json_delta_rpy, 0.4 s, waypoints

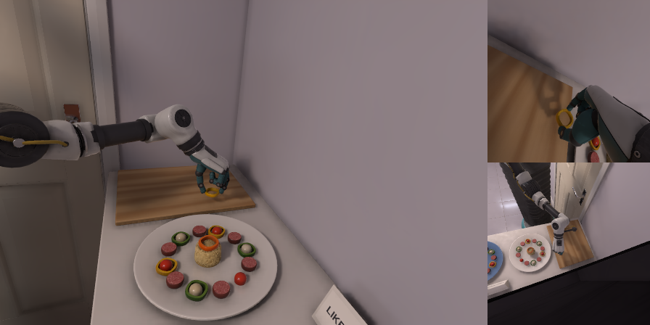R 655 -318 57, 0 0 -100, 72 -69 0, 22, tips 15 21 124, 15 72 125, 6 43 67, -9 41 60, -21 40 54. Base. Camera 157 -765 432, 75 53 -39, 61 -79 11

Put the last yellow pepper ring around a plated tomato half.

{"arm": {"position": {"x": -52.1, "y": -77.2, "z": 20.5}, "rotation": {"roll": 0.1, "pitch": 0.1, "yaw": -5.3}, "grip": 0.07, "thumb": {"thumb_x": 0.2, "thumb_y": 5.3, "thumb_z": -0.8}, "index": {"index_x": 0.5, "index_y": -4.9, "index_z": -0.7}, "middle": {"middle_x": 0.0, "middle_y": 1.0, "middle_z": -0.7}, "ring": {"ring_x": -1.0, "ring_y": 0.8, "ring_z": -0.9}, "little": {"little_x": 0.1, "little_y": -0.5, "little_z": 0.2}}, "base": {"forward": -0.1, "left": 0.0, "turn_left": 0.0}}
